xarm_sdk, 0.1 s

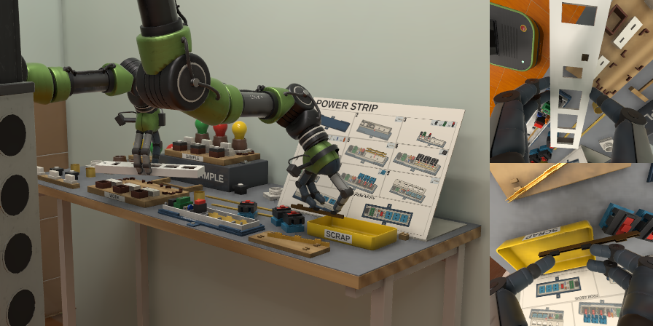R 493 -435 62, 21 -8 -97, 48 88 3, 44, tips 0 -31 130, 12 33 131, -12 28 130. L 565 52 107, -1 0 -100, 99 16 -1, 51, tips 0 33 145, 12 -35 146, -12 -35 146. Base. Camera -957 -877 444, 90 40 -18, 40 -92 0
right.set_servo_cartesian([492.9, -434.8, 62.4, 178.4, 12.8, 151.2])
right.set_gripper_position(296)
right.move_thumb(0.0, -30.8, 129.6)
right.move_index(11.5, 32.6, 131.2)
right.move_middle(-11.5, 27.8, 130.2)
left.set_servo_cartesian([564.8, 51.8, 107.1, -179.6, 0.0, 99.4])
left.set_gripper_position(345)
left.move_thumb(0.0, 33.0, 144.7)
left.move_index(11.5, -35.2, 146.2)
left.move_middle(-11.5, -35.4, 146.3)
base.move(0.0, 0.0, 0.0)

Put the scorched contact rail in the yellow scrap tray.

right.set_servo_cartesian([498.8, -489.1, 61.3, 178.8, 13.2, 151.2])
right.set_gripper_position(199)
right.move_thumb(0.0, -27.6, 128.7)
right.move_index(11.5, 28.4, 129.8)
right.move_middle(-11.5, 27.5, 130.3)
left.set_servo_cartesian([564.8, 51.8, 107.3, -179.6, 0.0, 99.4])
left.set_gripper_position(247)
left.move_thumb(0.0, 0.7, 133.6)
left.move_index(11.5, -4.6, 136.4)
left.move_middle(-11.5, -5.7, 137.4)
